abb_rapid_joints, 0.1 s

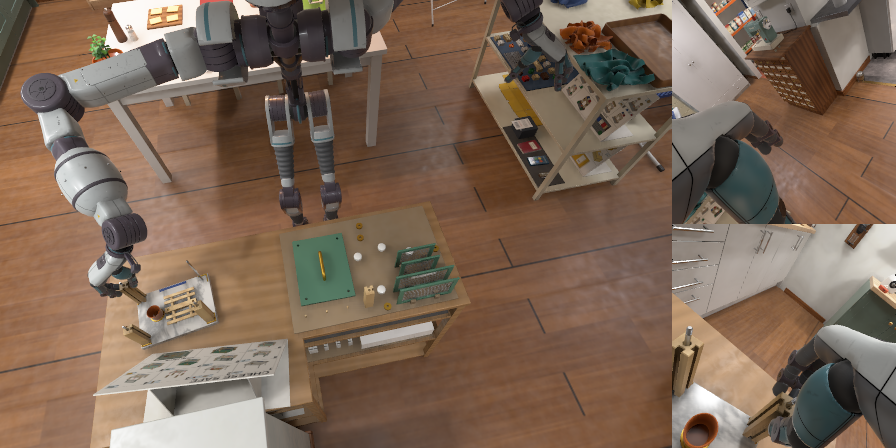R joints 116 73 -111 105 51 -86 113, 657 -572 140, 0 0 -100, 27 -96 0, 24, tips 21 35 153, 34 80 154, 9 80 155. L joints 88 136 -63 128 74 -72 69, 267 739 409, 0 1 -100, -38 -92 -1, 119, tips 22 14 152, 30 -130 154, 6 -130 154. Torso joints 489. Base. Camera 1173 57 1210, -52 3 -86, 12 99 -4
T_ROB_R: MoveAbsJ [115.9,73.0,-111.4,104.8,51.3,-85.7,113.4], vmax, fine, tool0;
T_ROB_R: g_MoveTo 24.4;
T_ROB_R: Set_thumb [20.7,34.9,153.2];
T_ROB_R: Set_index [33.8,79.8,154.4];
T_ROB_R: Set_middle [9.0,79.6,154.8];
T_ROB_L: MoveAbsJ [88.3,136.1,-63.4,127.8,74.2,-72.0,69.2], vmax, fine, tool0;
T_ROB_L: g_MoveTo 119.0;
T_ROB_L: Set_thumb [21.5,13.6,151.9];
T_ROB_L: Set_index [29.9,-129.6,153.6];
T_ROB_L: Set_middle [5.8,-130.1,154.5];
Set_torso [489.2];
Set_base [0.0,0.0,0.0];

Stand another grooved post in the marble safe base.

T_ROB_R: MoveAbsJ [120.2,74.0,-110.9,106.4,53.3,-88.8,110.7], vmax, fine, tool0;
T_ROB_R: g_MoveTo 31.0;
T_ROB_R: Set_thumb [20.7,29.9,153.2];
T_ROB_R: Set_index [33.8,84.8,154.4];
T_ROB_R: Set_middle [9.0,84.6,154.8];
T_ROB_L: MoveAbsJ [88.4,136.2,-63.4,127.7,74.3,-71.9,69.0], vmax, fine, tool0;
